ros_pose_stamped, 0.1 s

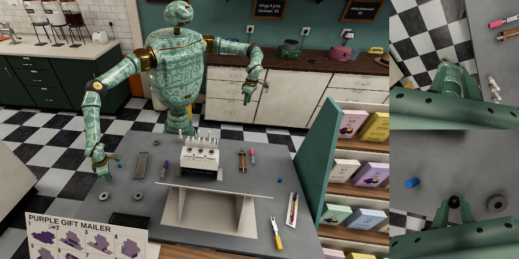R 339 -657 30, 1 1 -100, 97 -26 0, 24. L 491 199 237, 0 0 -100, 25 -97 0, 34. Base. Camera 1063 -657 858, -59 47 -66, 61 79 1
right_pose: {position: {x: 0.3386, y: -0.6572, z: 0.0303}, orientation: {x: -0.793, y: -0.609, z: -0.006, w: 0.002}}
right_gripper: {position: 0.0241}
left_pose: {position: {x: 0.4912, y: 0.1985, z: 0.2375}, orientation: {x: 0.992, y: 0.128, z: -0.003, w: 0.002}}
left_gripper: {position: 0.0340}
base: {forward: 0.0000, left: 0.0000, turn_left: 0.000}

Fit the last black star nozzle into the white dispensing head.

right_pose: {position: {x: 0.3543, y: -0.6271, z: 0.0518}, orientation: {x: -0.768, y: -0.640, z: -0.002, w: 0.005}}
right_gripper: {position: 0.0192}
left_pose: {position: {x: 0.4913, y: 0.1989, z: 0.2374}, orientation: {x: 0.992, y: 0.128, z: -0.002, w: 0.002}}
base: {forward: -0.0001, left: -0.0001, turn_left: 0.001}
